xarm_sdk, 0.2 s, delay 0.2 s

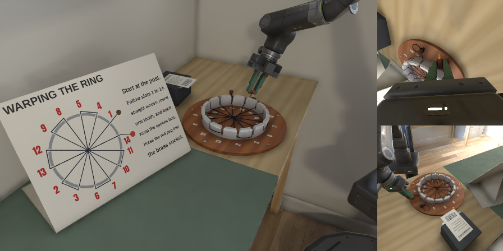R 604 137 51, 0 49 -87, -39 -80 -45, 15. Camera -130 921 598, 68 -47 -56, -56 -83 1
arm.set_servo_cartesian([603.8, 137.1, 51.1, -152.6, 11.1, -20.0])
arm.set_gripper_position(113)

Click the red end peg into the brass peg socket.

arm.set_servo_cartesian([597.6, 134.6, 53.1, -146.7, 34.8, -37.2])
arm.set_gripper_position(0)
